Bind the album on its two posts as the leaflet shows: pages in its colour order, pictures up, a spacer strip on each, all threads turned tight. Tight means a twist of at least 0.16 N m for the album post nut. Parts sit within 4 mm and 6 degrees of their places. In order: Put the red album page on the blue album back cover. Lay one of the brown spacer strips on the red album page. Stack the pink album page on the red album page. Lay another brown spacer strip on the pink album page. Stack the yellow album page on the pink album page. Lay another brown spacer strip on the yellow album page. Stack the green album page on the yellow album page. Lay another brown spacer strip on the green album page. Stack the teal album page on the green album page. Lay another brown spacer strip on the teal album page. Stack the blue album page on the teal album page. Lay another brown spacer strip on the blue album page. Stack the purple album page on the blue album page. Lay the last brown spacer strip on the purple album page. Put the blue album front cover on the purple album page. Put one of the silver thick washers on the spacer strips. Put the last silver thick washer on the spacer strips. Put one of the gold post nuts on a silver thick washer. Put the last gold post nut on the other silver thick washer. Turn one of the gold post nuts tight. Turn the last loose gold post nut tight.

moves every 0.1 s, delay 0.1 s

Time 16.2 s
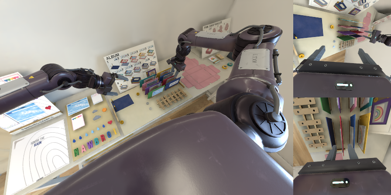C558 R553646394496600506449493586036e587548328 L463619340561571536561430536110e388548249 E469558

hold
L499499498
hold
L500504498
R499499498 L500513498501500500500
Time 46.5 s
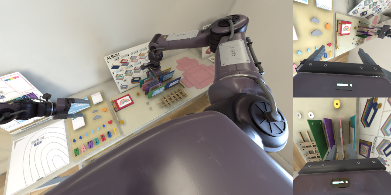C558 R511651383496600506449493586036e566547338 L413631310561571536561429536110e376549213 E469558

R500523501500500500464
R500514500
hold
hold
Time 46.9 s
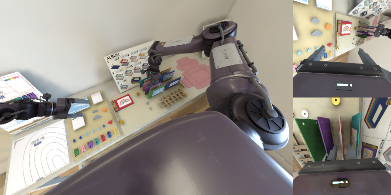C558 R511657384496600506449493586017e564550338 L413631310561571536561429536110e376549213 E469558

hold
hold
R501498499
R501490498
R501479497e502488499 L501499499
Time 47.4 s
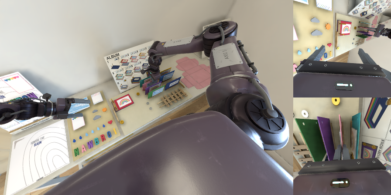C558 R511657384496600506449493586005e564550339 L413631310561571536561429536110e376549213 E469558

R501463496 L505499501
R502449495 L510499504
R502442493499502500500 L518500509
R501446490496506500500 L526500514
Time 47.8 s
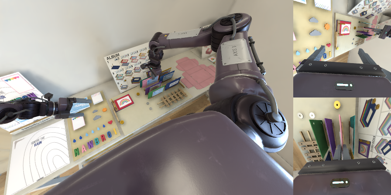C558 R511639382496600506449493586005e571541336 L416631312561571536561429536110e376550216 E469558

R497467481490514502500 L534499518e504500525
R494488473485522504500e497499501 L538499521
R492499470483526504500 L539499522
R491500469483527504500 L540500522
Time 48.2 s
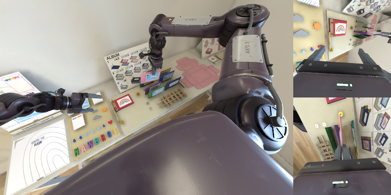C558 R510627374492599492472506596005e572540335 L431631321561571536561429536110e378551227 E469558

R491501468483527504500 L540500521
R490500469484526505500 L540498521
R490500469484526505500 L540498521
R490499470483526505500 L539499521
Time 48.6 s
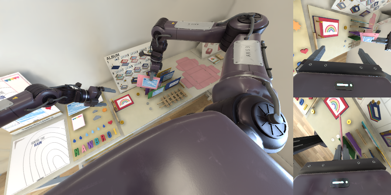C558 R505628360479594473511530595005e578545333 L449631331561571536561429536110e383553240 E469558

R490499471483526505500 L539499521
R489499472483526504500 L538500521
R486500472483526504500 L534499519e521503530
R483501473484526505500e519510486 L528499515
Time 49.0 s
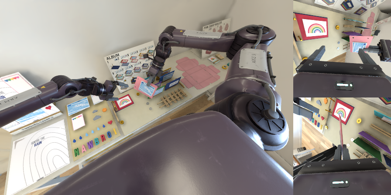C558 R501628349462585463539551577005e585550329 L464632340561571535561429536110e389556250 E469558

R478503475485525505500 L519499509
R474504479487521504500 L511499504
R477505485491515503500 L504499501
R483503491495510502500
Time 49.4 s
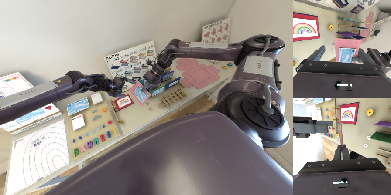C558 R492629339444573462558568545005e592554325 L473631345561571536561429536110e394556258 E469558

R492502495498505501500
hold
R500499499500500500500
hold
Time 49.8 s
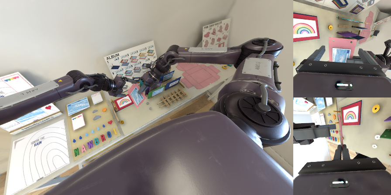C558 R488631337439571464561571536005e593556324 L473631346561571536561429536110e395556258 E469558

hold
hold
hold
L497500498
hold
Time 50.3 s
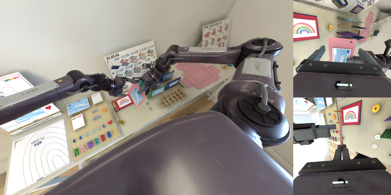C558 R488631337439571464561571536005e593556324 L473631346561571536561429536110e395556258 E469558

R499499498
hold
hold
L505503502
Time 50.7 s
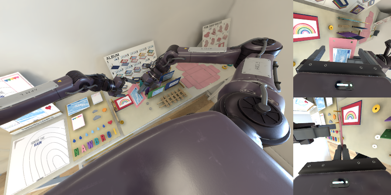C558 R488631337439571464561571536005e592556324 L473631345561571536561429536110e395556258 E469558

L509508505499501500500
L510511505
L509510504500500501478
L505505501
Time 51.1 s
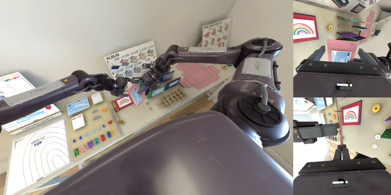C558 R488631337439571464561571536005e592556324 L476635348561571534561430536110e398558261 E469558

L501500499500500500500
hold
hold
L500499499
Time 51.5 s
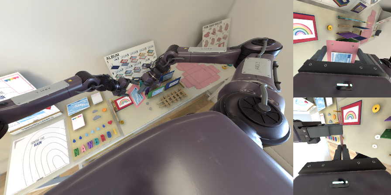C558 R488631337439571464561571536005e592556324 L477636348561571534561430537099e399559262 E469558

R500500499500500500527
hold
hold
hold
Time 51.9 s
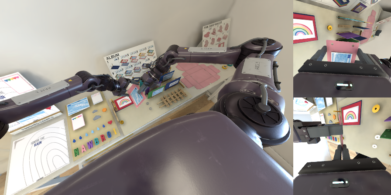C558 R488631337439571464561571536005e592556324 L477636348561572534562430537098e399559262 E469558

hold
hold
R501498499
R506492502
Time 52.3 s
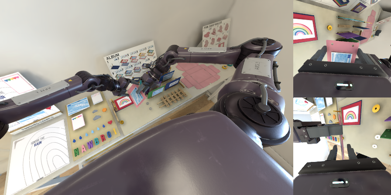C558 R488631337439571464561571536032e592556325 L477636348561571534561430537098e399559262 E469558

R513485505501499500500 L499499498500499500500
R523481508504494499500 L496501498498495501500
R532483509507488498500 L492503498494490501500
R533496505511481497500 L486506497490482503500
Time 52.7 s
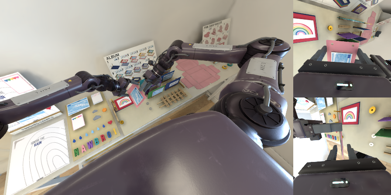C558 R495625341442573463559569542032e596553321 L476637348559573536560432542098e399559262 E469558

R530510500514474496540 L480509497486474504500
R527516498515471495540e487493511 L477510497484471505500
R527517498516471495540e490493508 L476511496483470505500e509496507
R528517498517471495540 L476510495483469505500
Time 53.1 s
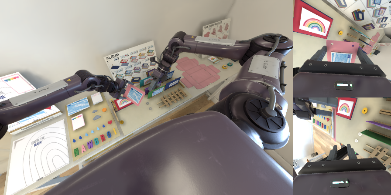C558 R509628342461583461540554574035e594550324 L467641347540584538540447575098e400558262 E469558

R529517497516471495540 L477510494483470505500
R529517498516472495540 L477511493483470505500
R528516500516472495539 L477510494483469505500
R527516500516472495500 L477510493483469505500
